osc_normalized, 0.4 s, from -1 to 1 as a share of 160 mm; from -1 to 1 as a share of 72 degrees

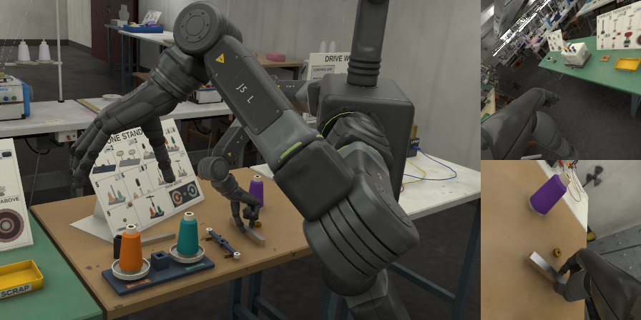R 237 -320 22, -17 20 -97, -76 -65 0, 1, tips 15 37 124, 16 62 126, 7 44 65, -10 41 58, -21 40 52. L 332 432 452, 0 -1 -100, -96 -29 1, 96, tips 15 12 123, 21 -106 124, 4 -106 125, -13 -107 122, -28 -104 102. Base. Camera 93 1070 711, 12 -94 -32, -99 -15 7

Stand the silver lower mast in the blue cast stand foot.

[0.094, 0.110, 0.255, -0.066, -0.045, -0.154, 1.00, -0.008, -0.030, 0.009, -0.005, 0.020, 0.015, 0.000, 0.007, -0.007, -0.005, 0.010, -0.009, -0.002, 0.006, -0.006, 0.000, 0.000, 0.000, 0.000, 0.000, 0.000, -1.00, 0.000, 0.000, 0.000, 0.000, 0.000, 0.000, 0.000, 0.000, 0.000, 0.000, 0.000, 0.000, 0.000, 0.000, 0.000, 0.000, 0.000, 0.000]
